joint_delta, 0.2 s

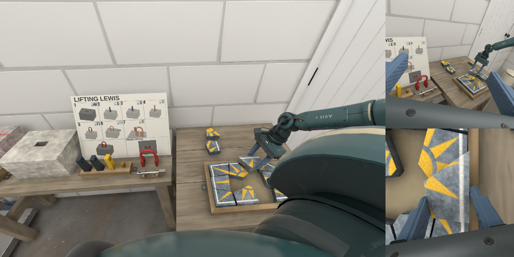R joints 41 96 -81 97 -60 46 -93, 297 -476 838, 11 37 -92, 96 -28 1, 54. L joints 11 38 38 125 -60 86 -26, 344 265 1223, 36 -93 -9, -93 -37 4, 110. Torso joints 439. Base. Head -32 42. Camera 100 -44 1374, 63 -39 -67, -53 -85 0

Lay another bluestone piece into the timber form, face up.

R498494496493510495489490 L500500501500500500500500 E501500
